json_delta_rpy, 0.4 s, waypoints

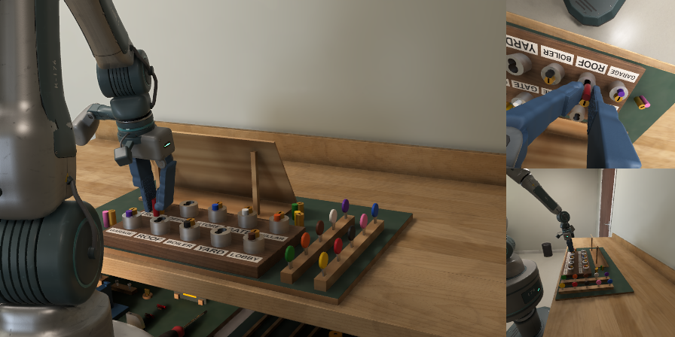R 346 262 88, 16 6 -99, -33 94 1, 14. Camera -228 -723 498, 61 74 -30, 76 -65 -5

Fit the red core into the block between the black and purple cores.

{"arm": {"position": {"x": -0.8, "y": -3.4, "z": -2.8}, "rotation": {"roll": -0.2, "pitch": 0.0, "yaw": 0.8}, "grip": 0.00}}
